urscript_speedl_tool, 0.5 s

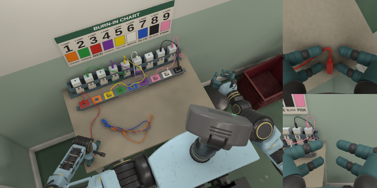R 374 1147 639, -37 8 92, 93 0 37, 21, tips 19 -19 109, 19 19 109, -19 19 109, -19 -19 109. L -271 1333 262, 0 100 0, -33 0 -94, 26, tips 19 21 109, 19 -21 109, -19 -21 109, -19 21 109. Base. Camera 2125, -1 91 41, 100 1 0

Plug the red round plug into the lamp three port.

speedl(in_tool([0.000, 0.001, -0.001, 0.00, 0.00, 0.00]), a=5) # right
rq_move(207) # right
set_thumb([0.000, 0.000, 0.000]) # right
set_index([0.000, 0.000, 0.000]) # right
set_middle([0.000, 0.000, 0.000]) # right
set_ring([0.000, 0.000, 0.000]) # right
speedl(in_tool([0.001, 0.000, -0.001, 0.00, 0.00, 0.00]), a=5) # left
rq_move(217) # left
set_thumb([0.000, -0.008, 0.000]) # left
set_index([0.000, 0.008, 0.001]) # left
set_middle([0.000, 0.008, 0.000]) # left
set_ring([0.000, -0.008, 0.001]) # left
set_base([0.000, 0.000, 0.000])
